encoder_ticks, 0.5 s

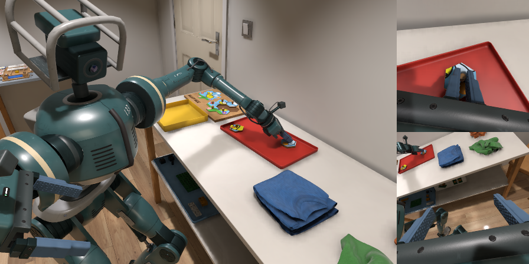R joints 7 75 49 127 -55 92 0, 302 -291 1080, 45 63 -63, 77 -63 -9, 110. L joints -48 100 24 95 -135 33 71, 520 572 793, 67 32 -67, 44 -90 1, 11. Torso joints 255. Base. Camera 618 -479 1409, -39 77 -50, 90 44 -3
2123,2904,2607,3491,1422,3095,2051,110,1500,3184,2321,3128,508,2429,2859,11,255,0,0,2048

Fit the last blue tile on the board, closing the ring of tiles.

2123,2904,2606,3491,1422,3094,2051,110,1571,3161,2327,3155,542,2520,2824,0,255,0,0,2048
